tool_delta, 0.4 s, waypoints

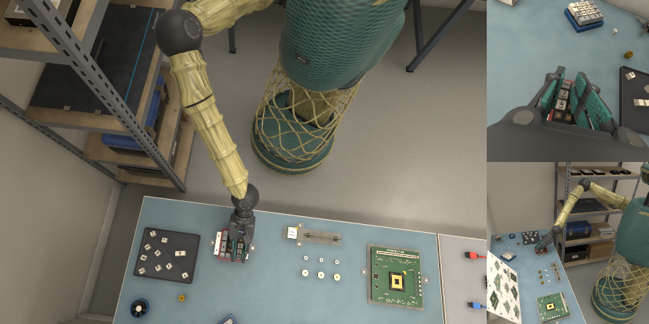R -13 1046 38, -9 72 -68, -99 0 13, 21. Base. Camera 1109, 0 94 33, 100 0 0

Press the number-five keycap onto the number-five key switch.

R507501493500500500501 B500500500
